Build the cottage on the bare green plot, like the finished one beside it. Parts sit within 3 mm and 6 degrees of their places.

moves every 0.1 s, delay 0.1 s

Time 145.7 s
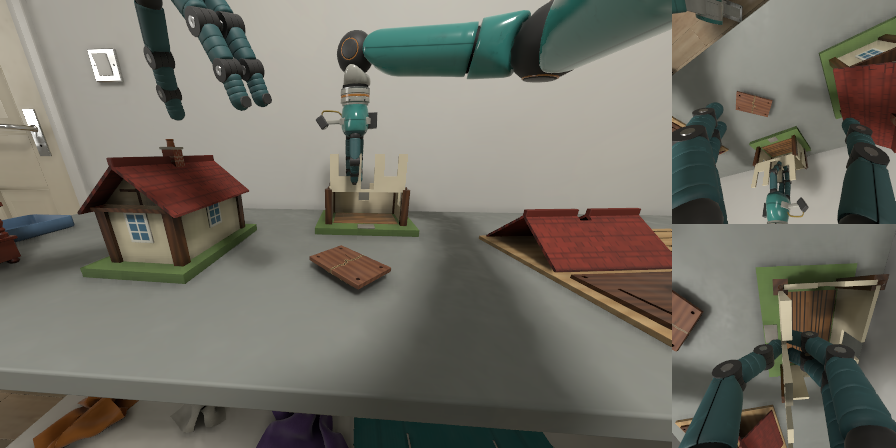C517 R509512381501600505505495600000t500492645i512508646m488508647e573463343 L465485316514597521417500556126t500575645i512426647m488426647e415428241 E454518

hold
R500507500
R500515500
R500520500
R500522500
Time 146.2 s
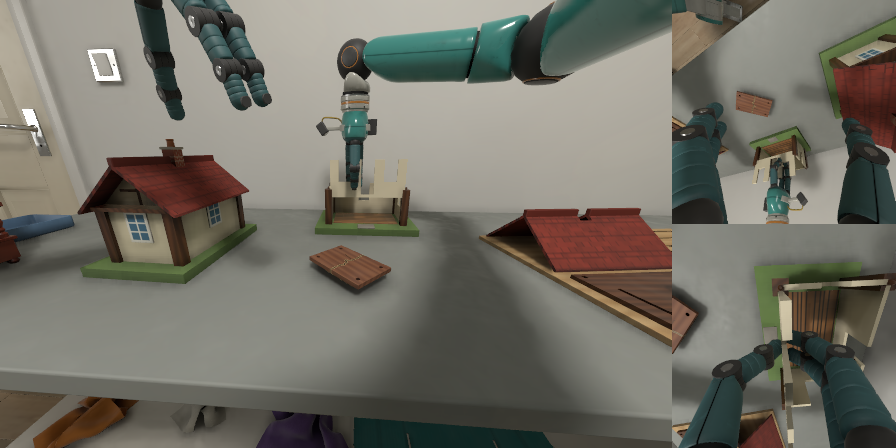C517 R509518381501600505505495600000t500492645i512508646m488508647e574464343 L465485316514597521417500556126t500575645i512426647m488426647e415428241 E454518

R499523500
R499523500
R500522500
R500520500
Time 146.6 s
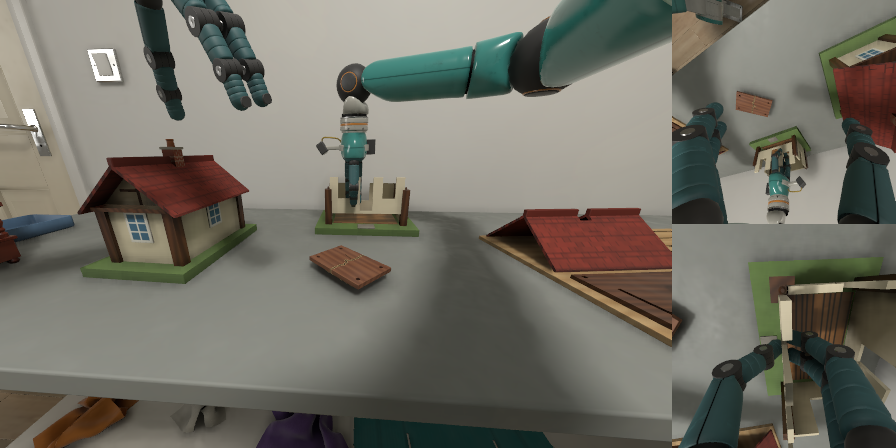C517 R508528381501600504505495600000t500492645i512508646m488508647e574468343 L465485316514597521417500556126t500575645i512426647m488426647e415428241 E454518

R500514500
R500509500t500518491i500487494m500484492
Rt500506497i500495498m500495498
Rt500499500i500501500m500501500
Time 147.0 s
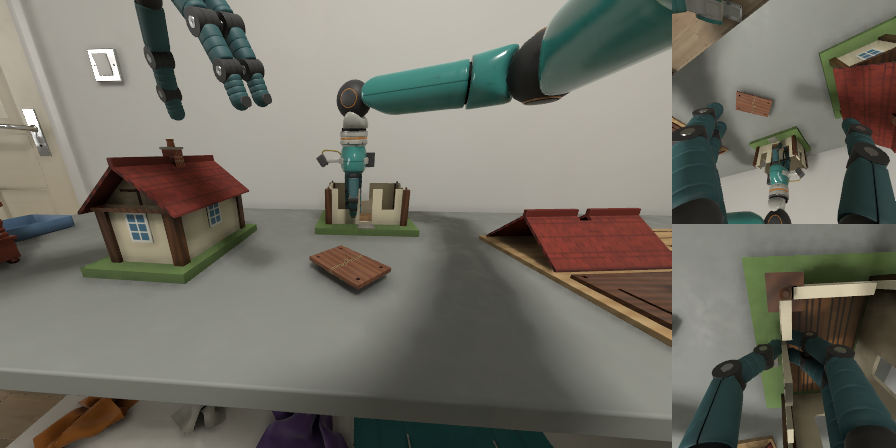C517 R508532381501600505505495600000t500491645i512508646m488508647e573470343 L465485316514597521417500556126t500575645i512426647m488426647e415428241 E454518

Rt500498500i500502500m500502500
Rt500497500i500503500m500503500
Rt500496500i500504500m500504500
Rt500495500i500505500m500506500
Rm500504500
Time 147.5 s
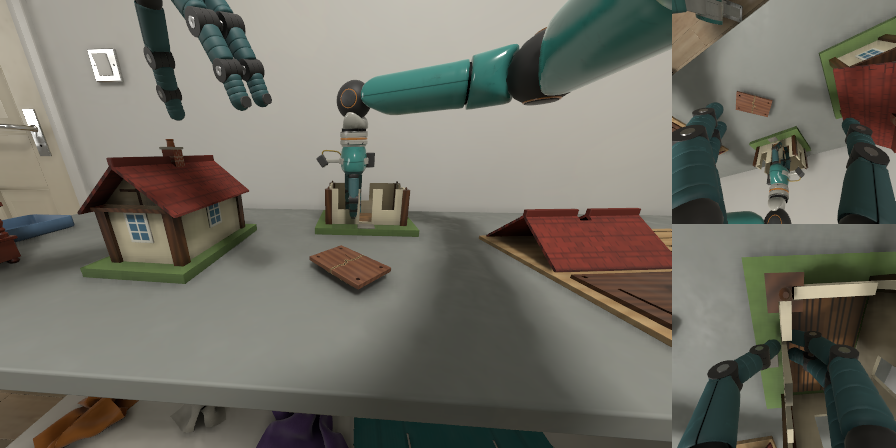C517 R508532381501600505505495600010t500486646i512513646m488513647e573470343 L465485316514597521417500556126t500575645i512426647m488426647e415428241 E454518

Ri500502500
hold
hold
hold
R500492500
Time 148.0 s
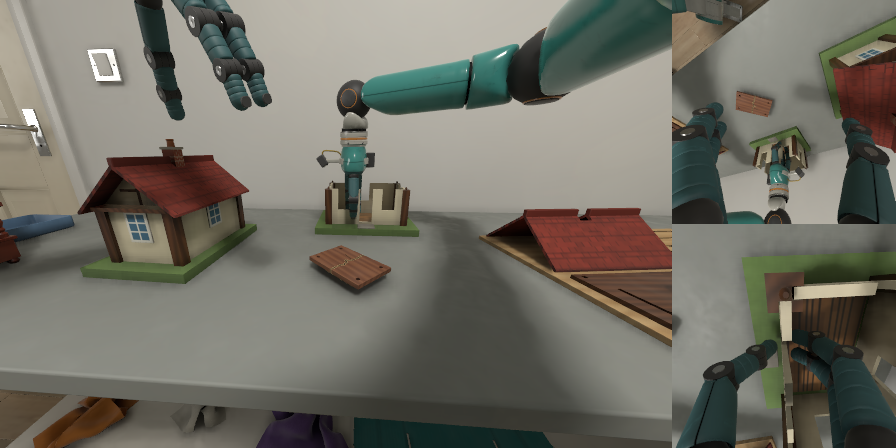C517 R508532381501600505505495600014t500484646i512515647m488515647e573470343 L465485316514597521417500556126t500575645i512426647m488426647e415428241 E454518

R500481500
R500468500
R501459499
R509458498500497500500e508476496
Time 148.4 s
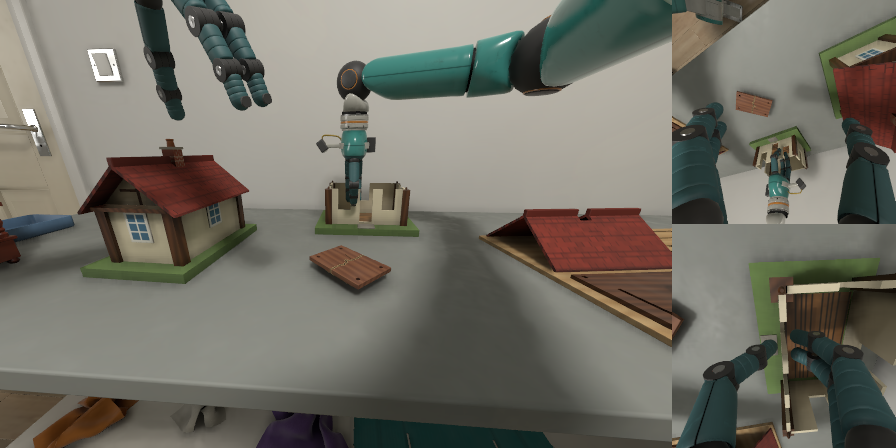C517 R509519381501600505505495600014t500484646i512515647m488515647e574465343 L465485316514597521417500556126t500575645i512426647m488426647e415428241 E454518

R521463498500492500500t500497500i500503500m500503499e516469490
R534478496500488500500
R543494494500485500500
R546498494500483500500
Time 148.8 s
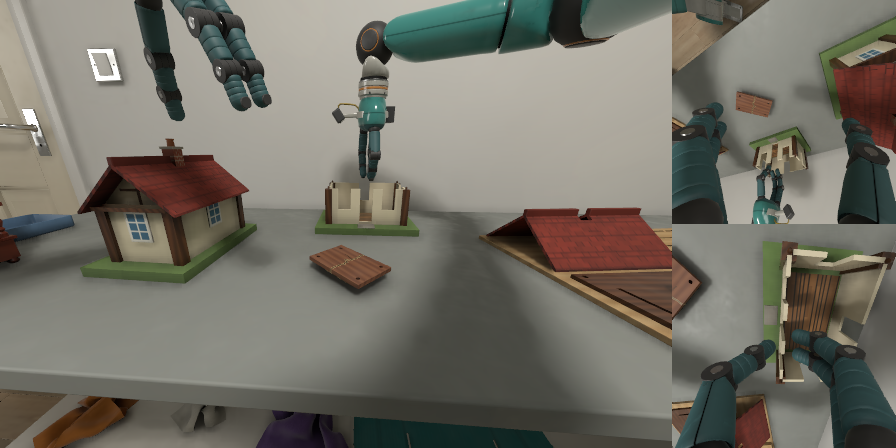C518 R522509380500600505489495599019t500481646i512517647m488517646e584447335 L465485316514597521417500556126t500575645i512426647m488426647e415428241 E454518

R543499494500484500500
R533499496500488500500
R522500498499492500500
R511501500499496500500
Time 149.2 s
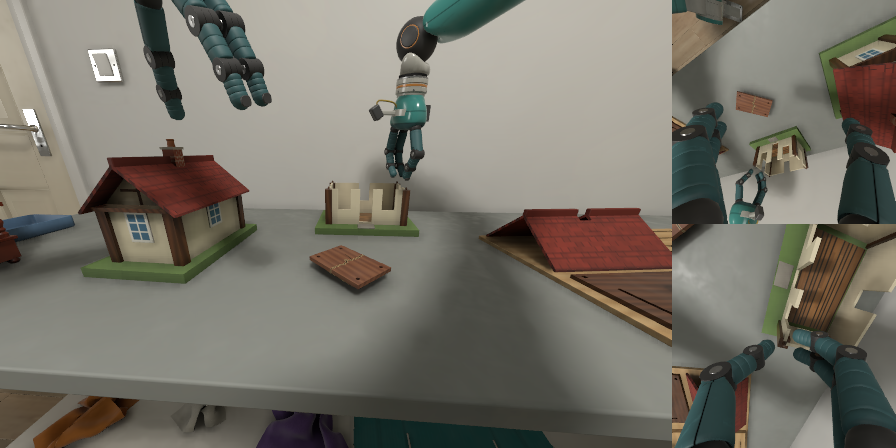C517 R537509378499600505470495595020t500481646i512518647m488518646e587429323 L465485316515597521417500556126t500575645i512426647m488426647e415428241 E454518

R504500500
hold
hold
B499500499
B493497492
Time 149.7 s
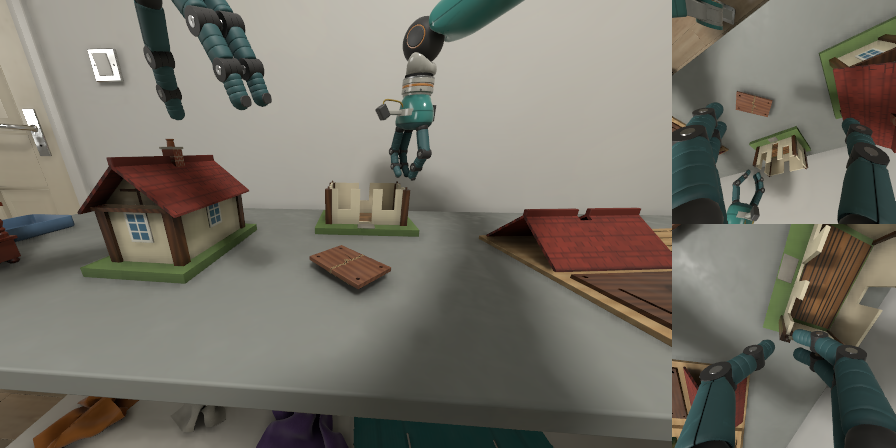C517 R538509378499600505470495595020t500481646i512518647m488518646e588428323 L465485316514597521417500556126t500575645i512426647m488426647e416428241 E454518

B483492480
B470487466
B459483454
B450480444
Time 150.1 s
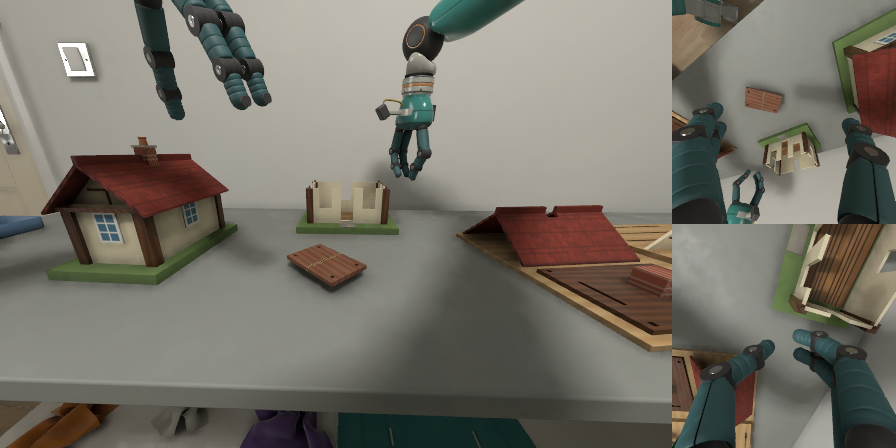C518 R538509378499600505470495595020t500481646i512518647m488518646e593428320 L465485316515597521417501556126t500575645i512426647m488426647e419428242 E454518

B445478438
B443478435
B444478436
B448480441
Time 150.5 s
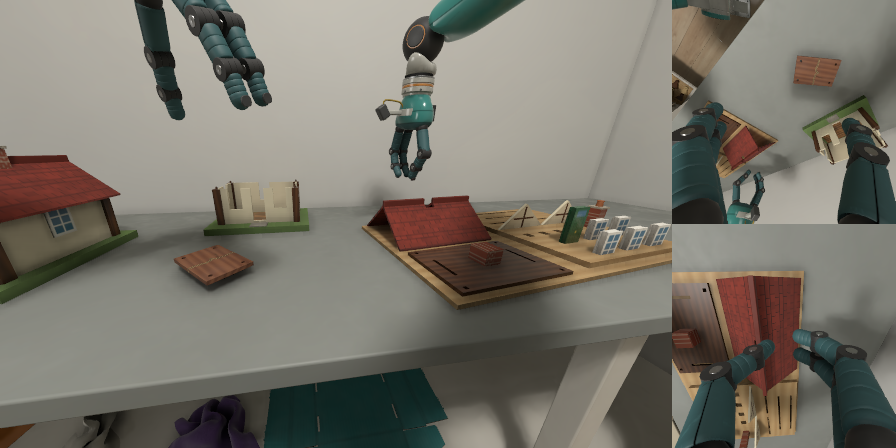C518 R538509378499600505470495595020t500481646i512518647m488518646e593428320 L465485316514597521417500556126t500575645i512426647m488426647e419428242 E454518

R499500500 B455482448
B465485458
B476490471
B488495486
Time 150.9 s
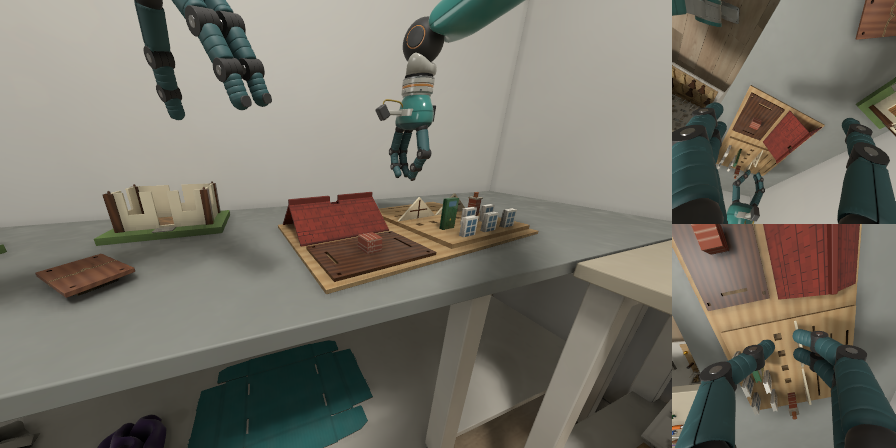C517 R538509378498600505470495595020t500481646i512518647m488518646e589428322 L465485316514597521417500556126t500575645i512426647m488426647e416428242 E454518

hold
hold
hold
hold
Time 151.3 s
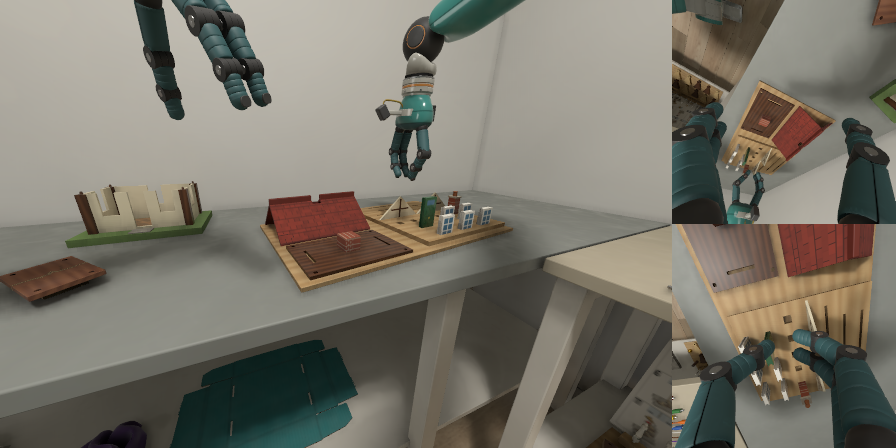C518 R538509378499600505470495595020t500481646i512518647m488518646e588428323 L465485316514597521417500556126t500575645i512426647m488426647e416428241 E454518

hold
hold
hold
R508502498500497500500
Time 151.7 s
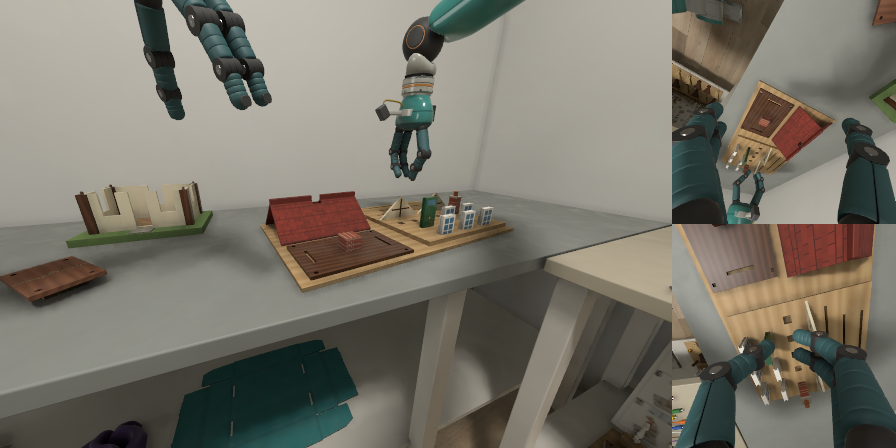C517 R538509378499600505470495595020t500481646i512518647m488518646e587428323 L465485316514597521417500556126t500575645i512426647m488426647e415428241 E454518

R517505496500494500500
R526510495500491501500
R531514493499489501500
R524516495499491500500
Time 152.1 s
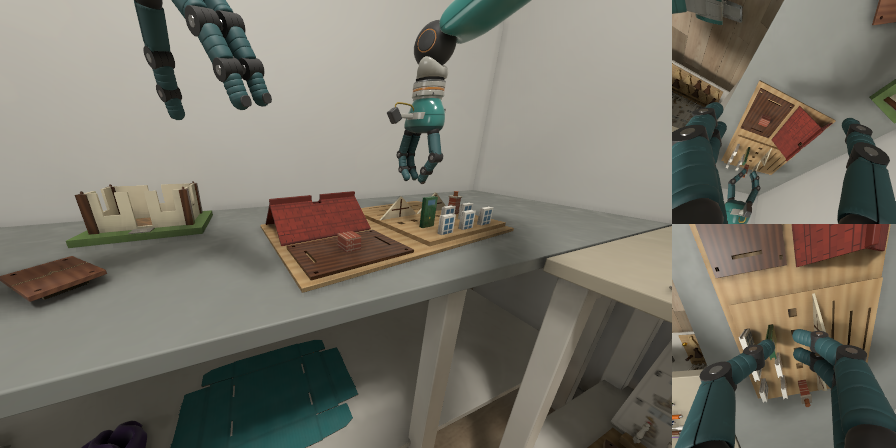C517 R546513376497600505460495591020t500481646i512518647m488518646e589424318 L465485316514597521417500556126t500575645i512426647m488426647e415428241 E454518

R512515498500495500500
R505509499
hold
R500500500
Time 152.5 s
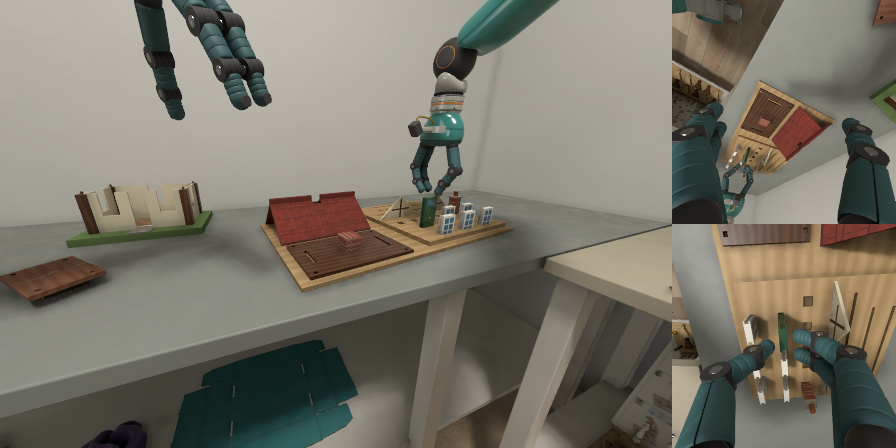C517 R552517375497600504454495589020t500481646i512518647m488518646e590424317 L465485316514597521417500556126t500575645i512426647m488426647e415428241 E454518

hold
hold
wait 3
R500505500
R499511499
